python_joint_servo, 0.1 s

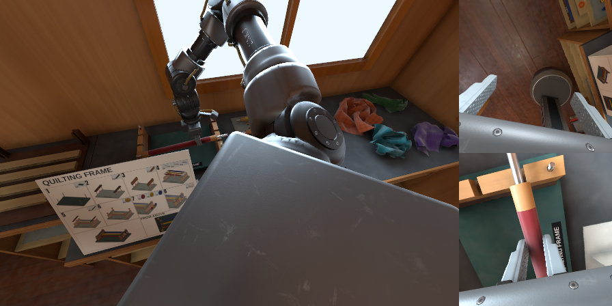R joints -63 129 23 111 -45 2 98, 422 -463 128, -4 -3 -100, -66 75 0, 23. L joints 135 33 -131 94 -75 36 142, 538 332 417, 0 0 -100, 0 -100 0, 110. Torso joints 863. Base. Head -64 53. Camera 83 -67 700, 26 -55 -80, -90 -44 0
right.servo_j([-1.097, 2.246, 0.399, 1.929, -0.788, 0.037, 1.712])
right.gripper.move(0.023)
left.servo_j([2.361, 0.572, -2.282, 1.638, -1.311, 0.624, 2.482])
left.gripper.move(0.110)
torso.move(0.863)
base.move(0.000, 0.000, 0.000)
head.move(-1.120, 0.919)

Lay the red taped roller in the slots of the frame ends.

right.servo_j([-1.101, 2.246, 0.401, 1.929, -0.785, 0.033, 1.714])
right.gripper.move(0.000)
left.servo_j([2.362, 0.573, -2.282, 1.641, -1.312, 0.624, 2.483])
